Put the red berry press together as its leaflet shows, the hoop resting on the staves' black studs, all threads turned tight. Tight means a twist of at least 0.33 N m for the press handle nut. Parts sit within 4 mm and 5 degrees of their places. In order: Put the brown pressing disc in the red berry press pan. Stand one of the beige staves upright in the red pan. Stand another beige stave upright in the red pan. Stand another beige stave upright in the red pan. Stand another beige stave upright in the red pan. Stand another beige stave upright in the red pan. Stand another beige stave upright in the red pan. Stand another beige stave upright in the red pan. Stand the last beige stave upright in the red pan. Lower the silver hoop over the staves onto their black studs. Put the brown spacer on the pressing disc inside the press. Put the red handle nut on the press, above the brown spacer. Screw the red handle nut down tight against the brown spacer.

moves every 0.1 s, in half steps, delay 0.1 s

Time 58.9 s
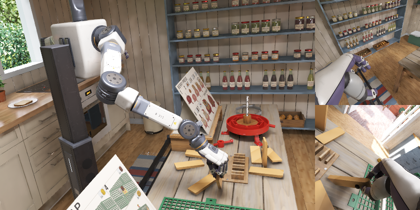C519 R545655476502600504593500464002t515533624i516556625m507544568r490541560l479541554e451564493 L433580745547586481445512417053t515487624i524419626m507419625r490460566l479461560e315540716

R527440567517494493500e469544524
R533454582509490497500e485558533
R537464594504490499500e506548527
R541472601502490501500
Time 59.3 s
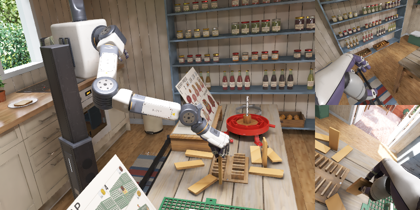C519 R550642490506599516595500468002t515533624i516556625m507544568r490541560l479541554e445572497 L433580745547586481445512417053t515487624i524419626m507419625r490460566l479461560e315540716

R542478606500490500500
R542480606500490500500t501506499i500496499
R542480606500490500500
R542480606500490500500
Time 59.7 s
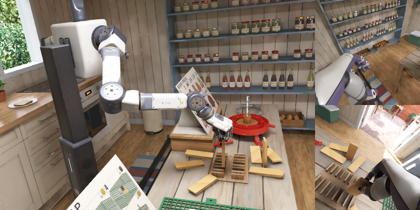C519 R558637512505598517597500475002t515533624i516557625m507544568r490541560l479541554e451577500 L433580745547586481445512417053t515487624i524419626m507419625r490460566l479461560e315540716

R543480608500488500500
R544480606500488500500
R542480606502490501500
R542480606502490501500e568506524
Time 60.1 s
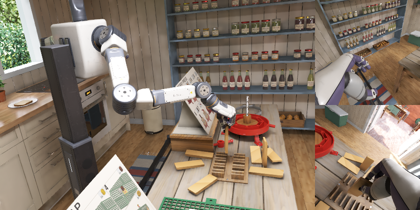C519 R567633534503599517598500483001t515534624i516557626m507544568r490541560l479541554e463581505 L433580745547586481445512417053t515487624i524419626m507419625r490460566l479461560e315540716

R543478608500488500500e573502527
R542480606500488500500e573502534
R542480606500490500500e573502540
R542480606501490498500
